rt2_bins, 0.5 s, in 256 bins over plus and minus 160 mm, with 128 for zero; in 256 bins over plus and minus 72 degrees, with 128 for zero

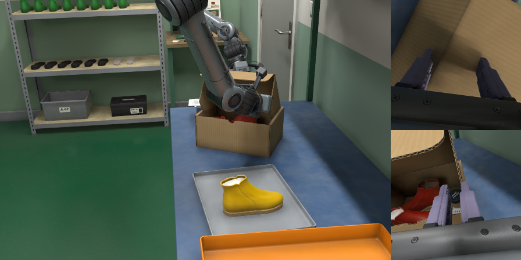R 486 -276 197, 59 72 -35, 77 -64 -2, 18. L 507 -48 149, -4 -78 -63, -9 -62 78, 68. Base. Camera 0 -1460 653, 20 90 -39, 97 -23 -4

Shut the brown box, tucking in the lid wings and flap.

0 83 146 185 115 138 119 206 128 128 128 128 128 128 71 128 128 128
